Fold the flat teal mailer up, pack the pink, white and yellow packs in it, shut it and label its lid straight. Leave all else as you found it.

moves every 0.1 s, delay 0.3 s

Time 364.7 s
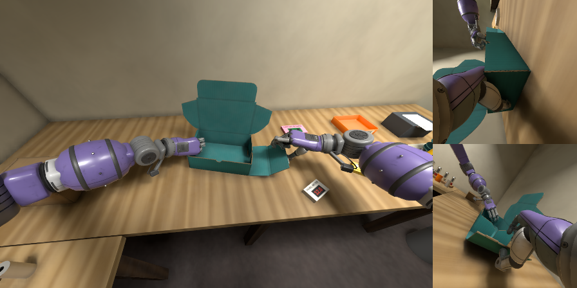C546 R553600338443580519425440526024t517521605i516576607m506543574r490540566e609562255 L475610354512562577401509508005t514464625i520445625m504443626r488440622e394559272 E500546

R472479505500500500500
R470482506500500499500
R468485506500500498500t499499500
R470489506499500498500
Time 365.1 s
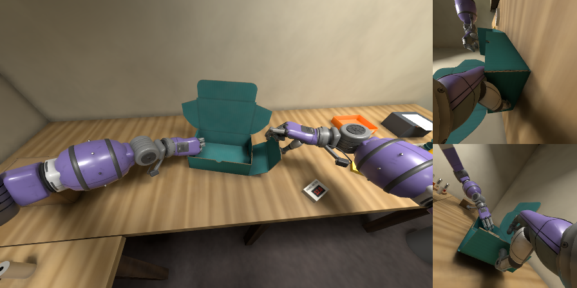C546 R544591339438576521428435525025t517520606i516576607m506543574r490540566e608562256 L475610354512562577401509508005t514464625i520445625m504443626r488440622e394558272 E500546

R480494504
R492498502
hold
hold
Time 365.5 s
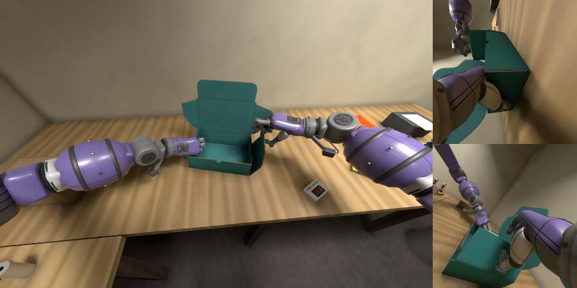C546 R532584341440577520427437525026t516519606i516576607m506543574r490540566e606562261 L475610354512562577401509508005t514464625i520445625m504443626r488440622e394559272 E500546

hold
R500501501
hold
R500502501
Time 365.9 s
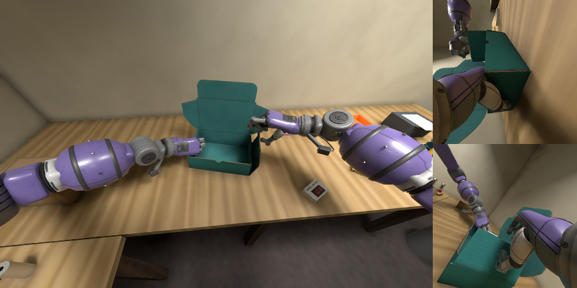C546 R530584341440577520427437525026t516518606i516576607m506544574r490540566e606562261 L475610354512562577401509508005t514464625i520445625m504443626r488440622e394558272 E500546

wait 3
R486499503499500497500e498494508
R472498505498500494500t500499501e494491517
R465501507497500491500e490490523
R466509507496500488500e487490525
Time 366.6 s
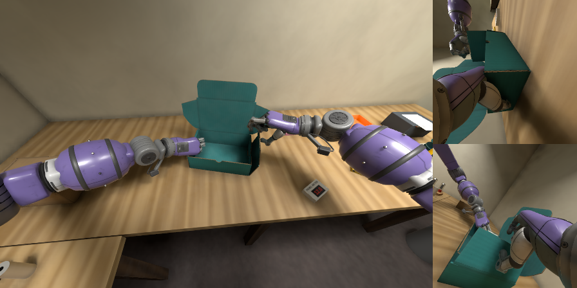C546 R530584341440577520427437525026t516518606i516576607m506544574r490540566e606562261 L475610354512562577401509508005t514464625i520445625m504443626r488440622e394558272 E500546

R469515506495500485500e485487527
R472518505495500484500e483486526
R478520504495500484500
R486518503496500487500t501501499
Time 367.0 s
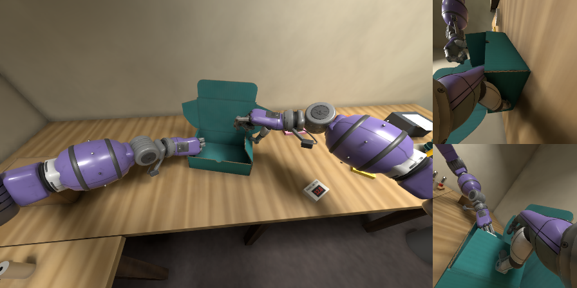C546 R518585343450585517420447527027t516518607i516576607m506544574r490540566e602558270 L475609354512562577401509508005t514464625i520445625m504443626r488440622e394559272 E500546

R498507501499500496500
R509493500502500506500
R517484498504500513500
R523481497505501515500
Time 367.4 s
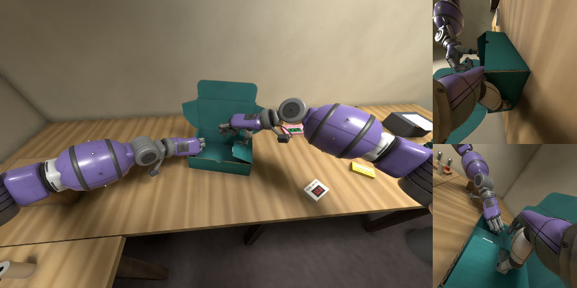C546 R510593344469595510410468530027t516518607i516576607m506544574r490540566e595553279 L475610354512562577401509508005t514464625i520445625m504443626r488440622e394559272 E500546

R532483496505500515500
R542487495504500513500
R546495494503500510500e519504472
R548500494502500507500t501499501e517500474
